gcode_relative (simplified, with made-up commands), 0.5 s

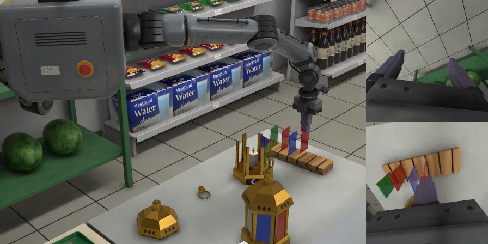R 238 -798 145, 0 0 -100, -75 -66 0, 2. L 535 -2 199, 0 0 -100, 0 100 0, 94. Base. Camera -1435 -239 998, 90 -5 -43, -7 -100 -3

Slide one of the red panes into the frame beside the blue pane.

T1 G91 G1 X-5.2 Y43.1 Z92.6 A-0.2 B-0.1 C-18.8 S0.0
